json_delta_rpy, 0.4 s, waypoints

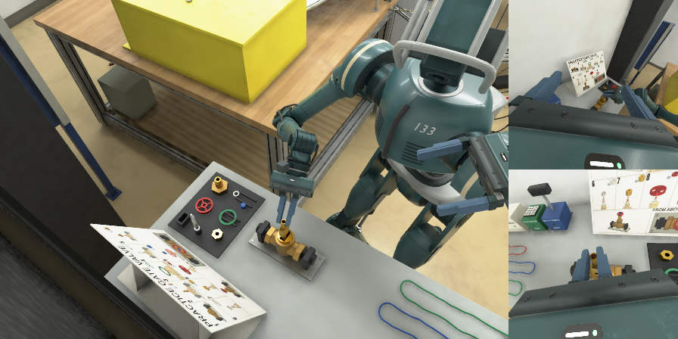R 468 -14 173, 64 53 -55, 64 -77 -1, 14. L 297 224 497, 85 -46 -26, -48 -88 -3, 110. Base. Camera 716 440 1077, -23 -56 -79, -87 49 -10

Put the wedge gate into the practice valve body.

{"right": {"position": {"x": 0.5, "y": 1.2, "z": -9.3}, "rotation": {"roll": -0.4, "pitch": -0.4, "yaw": 0.0}, "grip": 0.06}, "left": {"position": {"x": -0.1, "y": 0.0, "z": 0.0}}, "base": {"forward": 0.4, "left": 0.3, "turn_left": 0.0}}
